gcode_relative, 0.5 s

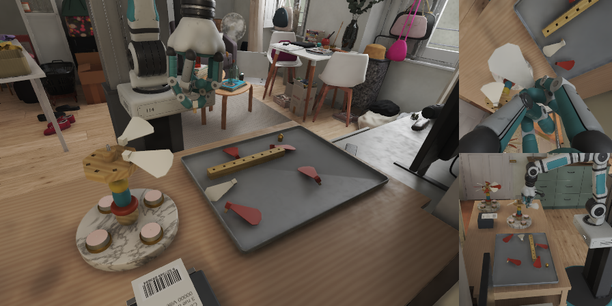R 533 -55 241, 9 -14 -99, 99 -4 10, 25, tips 0 29 98, 12 -4 146, 5 -15 115, -4 -17 114, -12 -3 146. Base. Camera 959 -259 431, -68 47 -56, 55 83 3

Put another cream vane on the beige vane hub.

G91 G1 X3.1 Y-107.0 Z14.1 A0.2 B3.2 C19.8 S30.9
